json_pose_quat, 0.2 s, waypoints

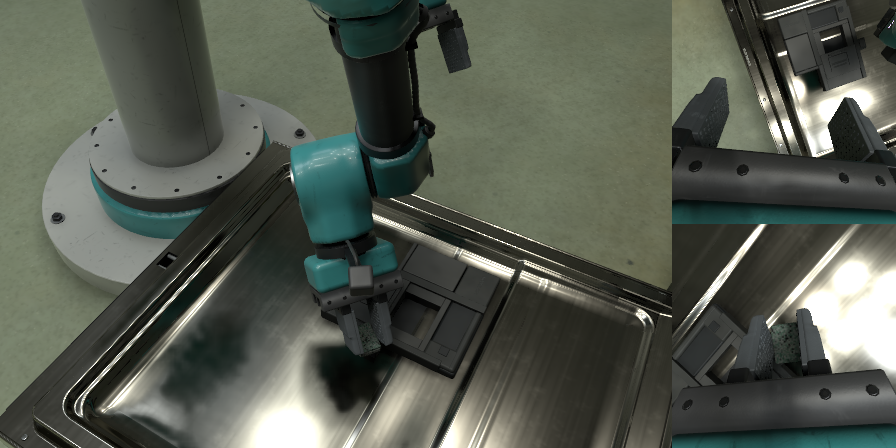R 477 -348 79, 41 -47 -78, -75 -66 0, 25. L 454 -60 244, 50 -38 -78, -61 -80 0, 94. Camera 578 -712 681, -24 63 -74, 94 34 -1
{"right": {"position": [0.477, -0.348, 0.079], "rotation": [0.138, 0.859, -0.391, 0.301], "gripper": 0.025}, "left": {"position": [0.454, -0.060, 0.244], "rotation": [0.106, 0.893, -0.301, 0.316], "gripper": 0.094}}

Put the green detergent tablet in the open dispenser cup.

{"right": {"position": [0.488, -0.325, 0.078], "rotation": [0.113, 0.887, -0.324, 0.310], "gripper": 0.021}}
